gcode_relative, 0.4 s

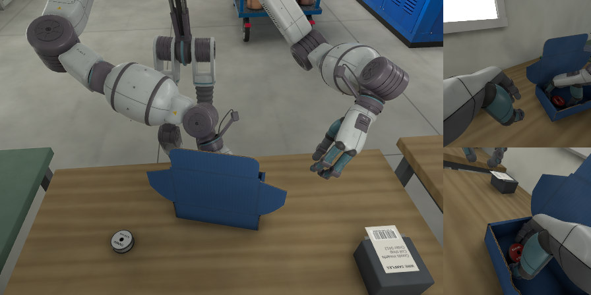R 658 286 829, -6 8 -99, 82 57 0, 62, tips 21 16 153, 30 99 154, 6 99 154. L 631 494 965, 2 -46 -89, -99 9 -7, 27, tips 21 -34 153, 30 -82 154, 6 -82 154. Base. Camera 1181 303 1542, -71 -8 -70, -10 99 -1

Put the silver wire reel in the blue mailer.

T1 G91 G1 X-1.6 Y-3.5 Z36.2 A0.0 B0.0 C0.0 S62.2
T1 M100 (middle) 0.0 1.1 0.0
T2 G91 G1 X0.0 Y0.0 Z0.0 A0.0 B0.0 C0.0 S27.1
